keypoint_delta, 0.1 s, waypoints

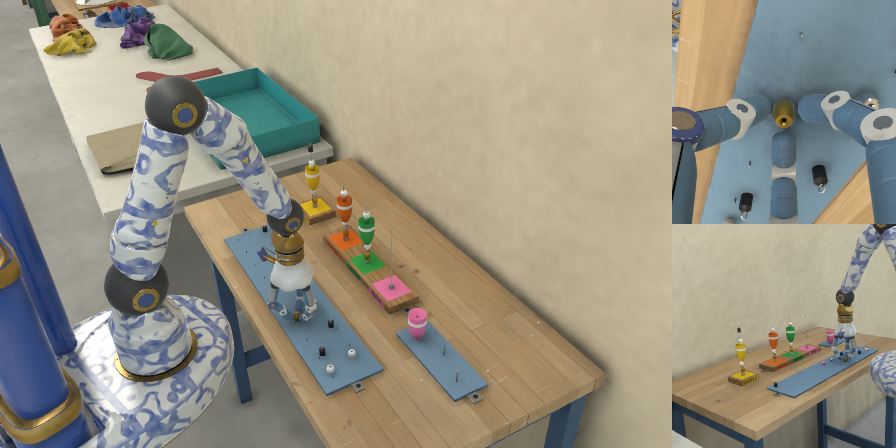R -135 946 1044, 0 100 0, 95 0 31, 22, tips 0 -19 146, 17 10 146, -16 9 147. Base. Camera 979, -3 57 82, 100 5 0

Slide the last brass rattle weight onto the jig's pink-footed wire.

R500509500510500503490500497t500505500i495497500m505497500 B500500500
